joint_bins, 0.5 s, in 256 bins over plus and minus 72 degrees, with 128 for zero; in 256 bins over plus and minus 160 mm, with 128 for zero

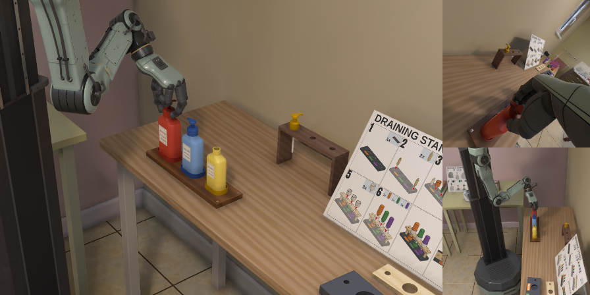R joints -103 4 101 -39 -112 95, 115 406 169, 0 0 -100, 100 -9 0, 27, tips 19 31 149, 31 77 150, 8 77 150, -14 52 67. Torso joints 836. Base. Camera 962 -1043 983, -37 79 -49, 90 43 2

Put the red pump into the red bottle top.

128 128 128 128 128 128 107 128 113 129 128 142 129 128 142 129 128 126 133 128 128 128 128
